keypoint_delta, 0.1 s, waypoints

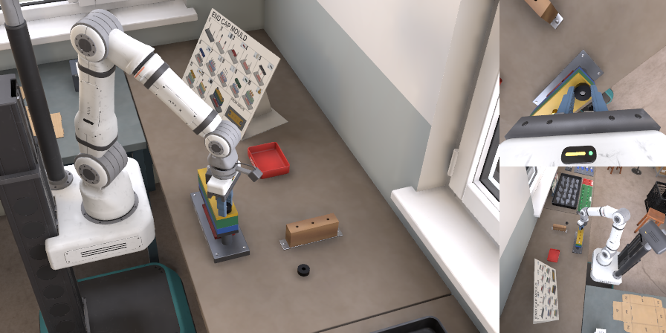R -68 1125 1162, 0 100 0, -35 0 -94, 30. Base. Camera 2015, 0 65 76, 100 0 0

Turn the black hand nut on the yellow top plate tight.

R501500501501499462499499533 B500500500
